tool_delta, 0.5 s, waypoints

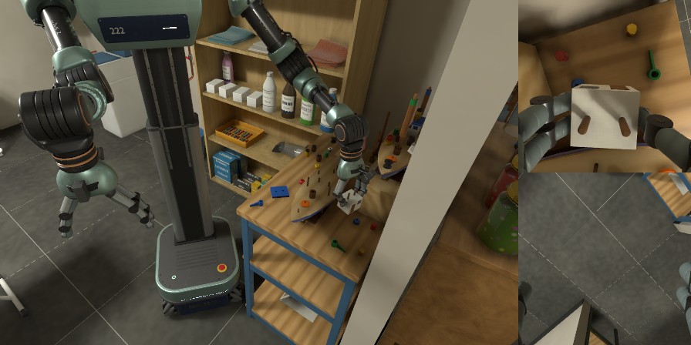R -289 432 389, 0 100 0, 98 0 22, 126, tips 0 -75 146, 12 74 147, -12 74 147. L 284 642 689, 15 98 -11, -83 6 -55, 49, tips 0 33 145, 12 -33 147, -12 -32 146. Base. Camera 785, 0 62 79, 100 0 0

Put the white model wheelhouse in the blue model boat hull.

R500500500 L464472487493492569485t500483496i500513498m500513498 B500500500
